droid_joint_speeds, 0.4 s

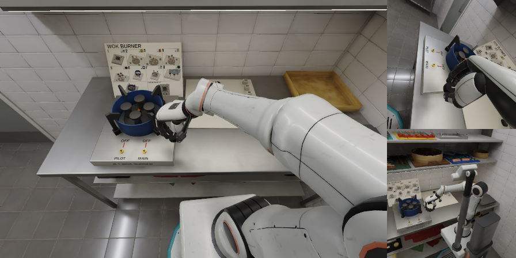R joints -15 -18 139 30 39 -77, 415 195 147, 1 -1 -100, 61 79 0, 30, tips 21 39 176, 34 90 178, 9 91 178, -15 61 79, -31 59 72. Torso joints 512. Base. Camera 14 150 711, 60 -6 -79, -10 -100 0

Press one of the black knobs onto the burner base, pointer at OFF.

[-0.64, 0.29, -0.34, -0.15, -0.12, 0.44, 0.89, 0.000, 0.000, 0.000, 0.000, 0.000, 0.000, 0.000, 0.000, 0.000, 0.000, 0.000, 0.000, 0.000, 0.000, 0.000, 0.000, 0.000, 0.000, 0.000]
